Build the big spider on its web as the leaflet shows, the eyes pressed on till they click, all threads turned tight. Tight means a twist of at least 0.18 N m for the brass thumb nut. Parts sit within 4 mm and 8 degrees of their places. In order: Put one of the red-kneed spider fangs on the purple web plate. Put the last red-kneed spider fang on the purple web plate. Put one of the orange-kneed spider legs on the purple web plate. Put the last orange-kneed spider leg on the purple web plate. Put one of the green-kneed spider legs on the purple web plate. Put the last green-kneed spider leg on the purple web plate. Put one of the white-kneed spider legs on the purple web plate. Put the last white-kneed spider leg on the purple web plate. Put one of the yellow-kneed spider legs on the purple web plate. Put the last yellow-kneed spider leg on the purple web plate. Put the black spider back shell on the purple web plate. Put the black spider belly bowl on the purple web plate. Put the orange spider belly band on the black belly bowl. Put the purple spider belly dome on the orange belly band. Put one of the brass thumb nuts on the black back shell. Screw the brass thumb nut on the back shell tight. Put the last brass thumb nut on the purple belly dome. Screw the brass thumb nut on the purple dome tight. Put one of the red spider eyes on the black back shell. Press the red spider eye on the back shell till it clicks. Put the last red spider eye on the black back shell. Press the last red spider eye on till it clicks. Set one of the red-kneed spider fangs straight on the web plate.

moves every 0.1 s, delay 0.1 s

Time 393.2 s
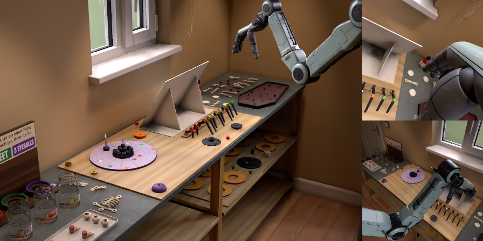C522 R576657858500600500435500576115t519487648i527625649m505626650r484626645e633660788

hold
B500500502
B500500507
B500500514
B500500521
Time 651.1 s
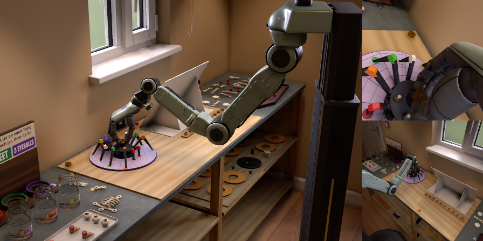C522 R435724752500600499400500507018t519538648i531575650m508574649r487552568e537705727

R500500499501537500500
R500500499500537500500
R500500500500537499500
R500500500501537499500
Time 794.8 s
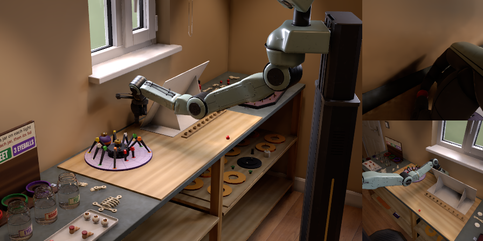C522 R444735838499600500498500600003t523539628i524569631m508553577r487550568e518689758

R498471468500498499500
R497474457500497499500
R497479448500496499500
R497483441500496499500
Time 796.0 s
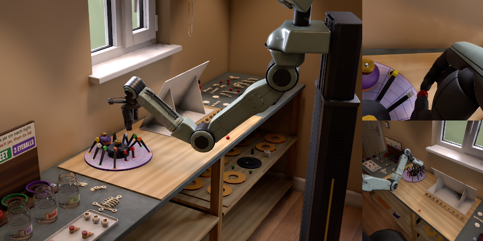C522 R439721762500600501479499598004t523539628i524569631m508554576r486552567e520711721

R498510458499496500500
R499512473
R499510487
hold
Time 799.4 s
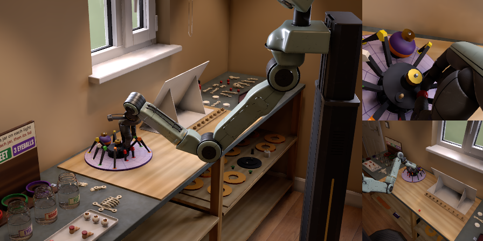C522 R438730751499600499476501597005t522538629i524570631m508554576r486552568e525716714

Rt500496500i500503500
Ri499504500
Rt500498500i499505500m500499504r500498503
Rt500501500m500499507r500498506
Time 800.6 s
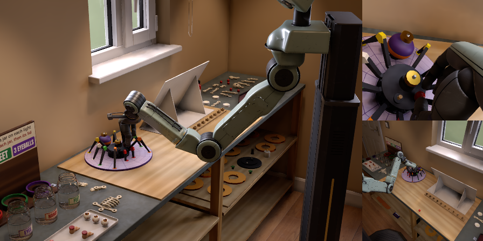C522 R438728752499600499476501597005t522538629i524572631m508552590r487548580e524715714

Rt500502500i501494500
Ri500494500
Rt500503500i500494499
Rt500504500
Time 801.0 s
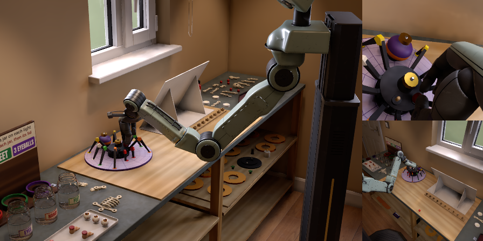C522 R438728752499600499476501597000t522541629i525565631m508552590r487548580e523715714

Rt500505500
R500501500t500505500i500499500
R500503500t500505500
R500506500t500505500
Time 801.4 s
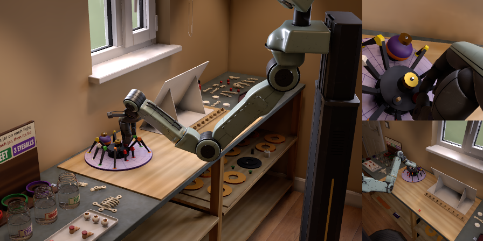C522 R438728752499600499476501597000t522546629i525563631m508552590r487548580e523715714

R500508500t501504497i501495497m500500499
R500510501t502513492i503486492m500500497r500501497
R500512501t504521486i505480486m500499496r500500496
R501513501t504523486i504480486m500500496
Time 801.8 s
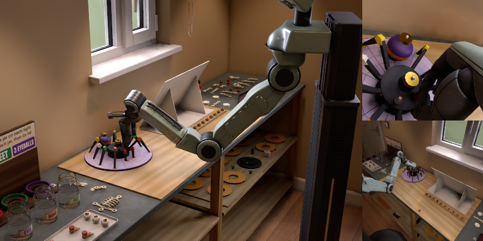C522 R438728752498600499476500597000t522547627i526561629m508552588r487549578e524715714

R501515501m500500496r500500497
R500517501m500500496r500500497
R500519501m500500496r500500497
R500521501m500500496r500500497
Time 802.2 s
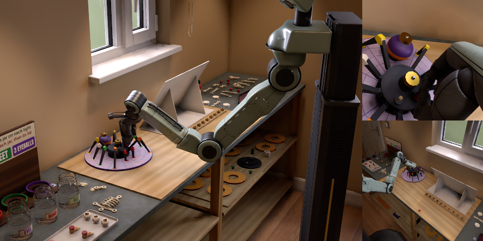C522 R438729751497600499476500597000t522547626i526560628m508552583r487548574e524716714

R500522501t504522488m500500496r500501497
R500522501m500500496r500501497
R500521501m500501497r500501497
R500516501
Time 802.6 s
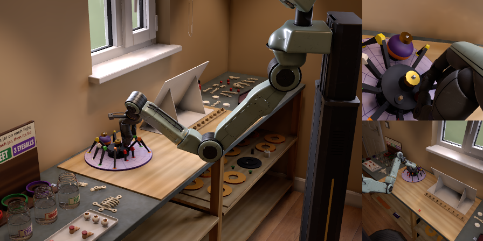C522 R438729751496600500476500597000t522547626i526560627m508552577r487549569e525716714

R500510501m500502499r499501498
R500503501r499502499
R500498501
R500497501t504523487
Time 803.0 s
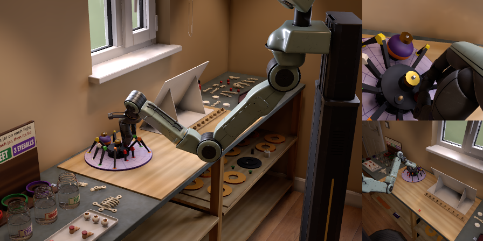C522 R438728752498600499476501597000t522548627i526560629m508554576r486551568e524715714

Rt504523486i504480486
hold
Ri504481486
Rt504520487i504482487
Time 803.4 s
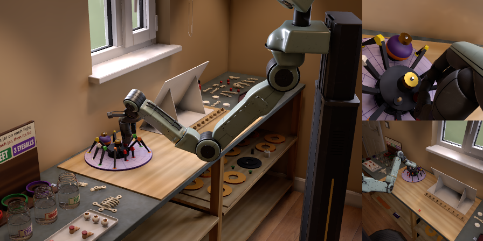C522 R438728752499600499476501597000t521549628i526561630m508554576r486551568e523715715

hold
Rt504521487m500500501
Rt504518489i504485489m500501498r500501498
Rt503514491i503488492m500501497r500501497
Rt502510494i502492495
Rt502506496i502496497m500501497r500501497
Rt501501498i501500499m500501497
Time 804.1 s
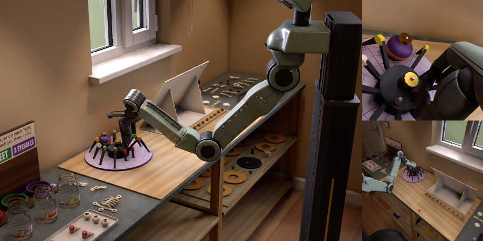C522 R438728752499600499476501597000t522549628i528561629m508555573r486552565e523715715

Rt500498499i498503500m500500499r500501500
Rm500498504r500499504
R501499500t500499500m500498507r500498506
R502494498501500500500t501502499i501498499m500498508r500498506
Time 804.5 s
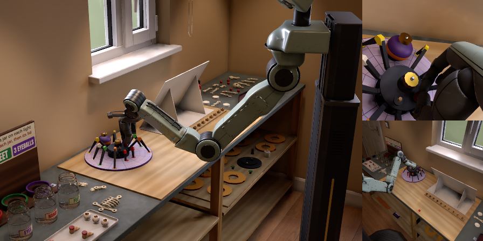C522 R439727752499600499476501597000t522546627i526564629m508554575r486551568e523715714

R504488494501499500500t502508496i502492496m500499506r500499504
R513488483503495500500t501503498i501497498m500499505r500499504
R525493473505491501500t500492501i498509501m500500506r500499506
R536501473506487502500t500483503i497519502m499500507r500499507
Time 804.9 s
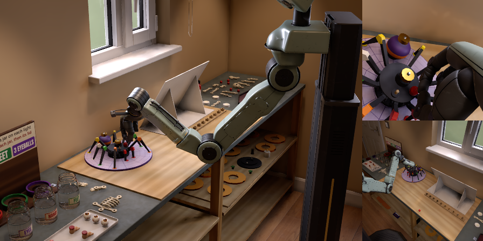C522 R444723745498600503469496595000t522547626i527564629m508552583r486549574e528719710

R542505478506484502500t499483503i497519502m499500506r500499506
R545508487506483501500t500490501i498511501m500500504
R548511500505483501500t500498499i498503500
R550513510503484501500t500501499i499499500
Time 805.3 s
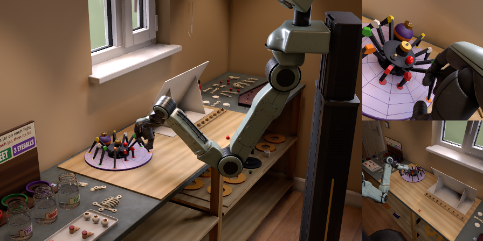C522 R466727740492599512444486582016t522531628i524581631m508552590r486548580e551732708

R552514520502486501500
R553514528501487501500t500501500
R548512531500490500500i500499500
R542509530500492499500
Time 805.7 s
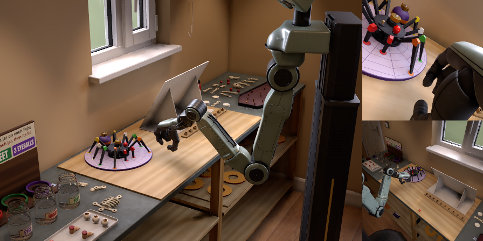C522 R486732750488599511432484571015t522532628i524580631m508552590r486548580e577738709

R537508529500494499500
R534507528500496499500t501501501i500499500
R533505528500497499500
R533504528499497499500t500501500
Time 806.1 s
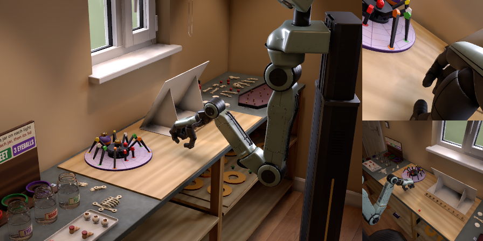C522 R503735764488599510425485565013t522533629i524579631m508552590r486548580e588739707

R533504528499497498500
R533504528499498497500
R533503528499498497500
R534501528499499498500
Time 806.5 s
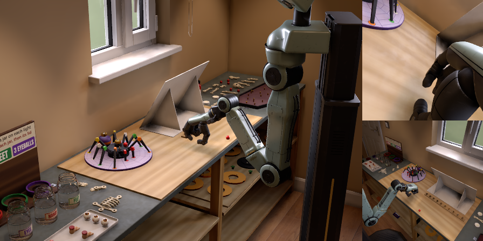C522 R518736776491599507422488562013t522534629i524579631m508552590r486548580e590739706

R535501528499499497500
R537500529498499497500
R540499530497500496500
R541498530498501496500
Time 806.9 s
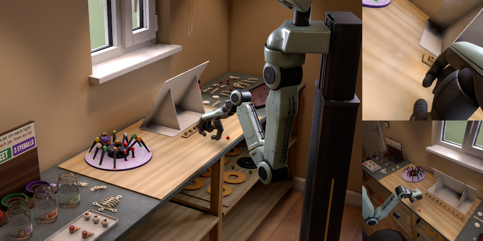C522 R533736787494600504421493561013t522534629i524579631m508552590r486548580e587739711

R540497528498501496500
R537497523497501496500
R528500516498501496500
R518501509499501497500
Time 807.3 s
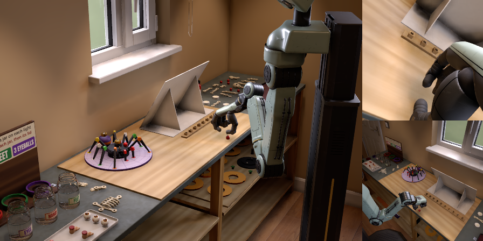C522 R549735797498600501422498563013t522534629i524579631m508552590r486548580e587738721

R508501503
hold
R499500500
hold
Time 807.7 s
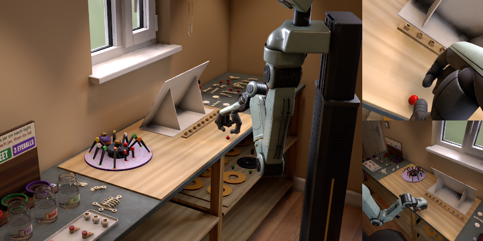C522 R552735798500600500422500563013t522534629i524579631m508552590r486548580e587738721

hold
R500507499
R500514499
R500516499
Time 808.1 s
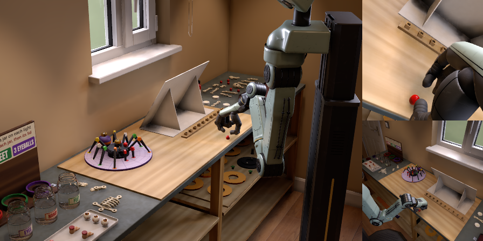C522 R552738797500600500422500563013t522534629i524579631m508552590r486548580e587738719

R500513500
R500509500
R500505500t500501500i500498500
Rt500504500i500495500
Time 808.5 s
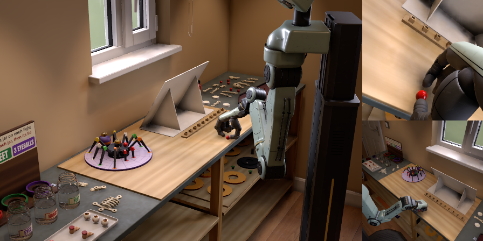C522 R552743797500600500422500563012t522534629i524578631m508552590r486548580e588739716

Ri500495500
R500500500t500504500i500495500
Ri501495500
Ri501495500
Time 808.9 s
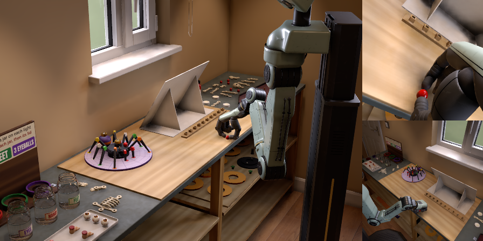C522 R552743797500600500422500563004t522539629i524572631m508552590r486548580e588739715

Rt500502500i501495500
Rt500499499i500499499
Rt500502498i500498498m500500497r500500497
Rt501504497i501496497m500499496
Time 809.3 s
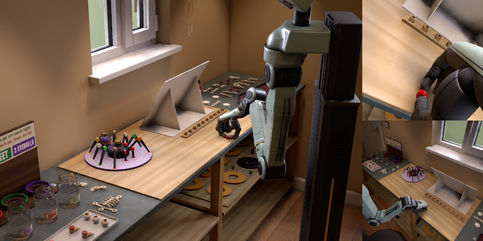C522 R552743797500600500422500563004t522538628i524570630m508553588r486548578e588739716

Rr500500496
Rt501505498i501495498m500500496r500500496
Rm500500496
Rt500505499i500494498m500500496r500501497
